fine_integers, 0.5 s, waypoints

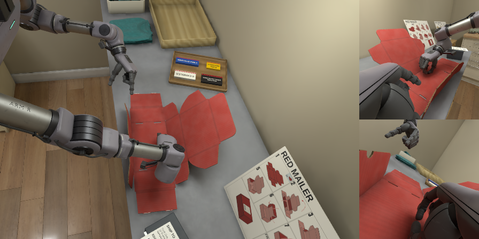R 504 -4 8, -7 39 -92, 9 92 39, 0, tips 22 37 108, 22 58 110, 5 43 74, -11 40 66, -27 38 59. L 335 209 125, -22 -58 -78, -90 44 -7, 65, tips 15 7 124, 26 -102 125, 5 -43 74, -11 -40 66, -27 -37 59. Base. Camera 447 -575 986, 12 59 -80, 99 -3 12
50407,-384,795,-1073,-29911,-6109,0,2234,3720,10781,2182,5759,10979,500,4346,7433,-1132,4021,6590,-2708,3778,5920,33455,20879,12500,13280,-21859,5423,6514,1487,742,12415,2557,-10195,12527,500,-4348,7402,-1128,-3993,6639,-2699,-3729,5903,0,0,0

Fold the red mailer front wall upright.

50344,-253,751,-1087,-29913,-6104,901,389,2659,11077,2182,5659,10979,500,4345,7394,-1130,4004,6513,-2705,3768,5872,33429,21676,12692,13371,-21663,5238,7068,1519,1236,12338,2612,-10534,12472,500,-4347,7392,-1130,-3992,6662,-2697,-3731,5895,32,21,9
